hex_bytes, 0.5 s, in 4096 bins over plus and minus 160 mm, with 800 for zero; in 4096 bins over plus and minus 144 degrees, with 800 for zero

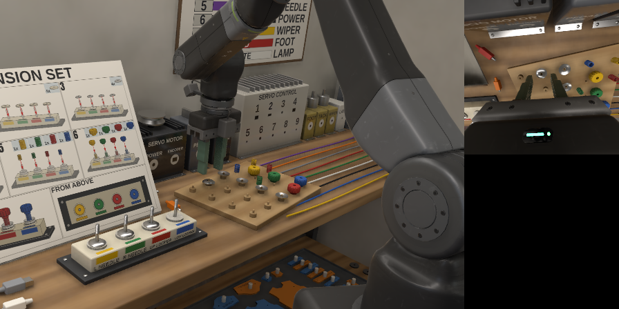R 4 436 1106, 0 100 0, 68 0 73, 37. Base. Camera 492, 4 34 94, 99 -11 0

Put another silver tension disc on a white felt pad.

7F97FF849800800800A9B800800800
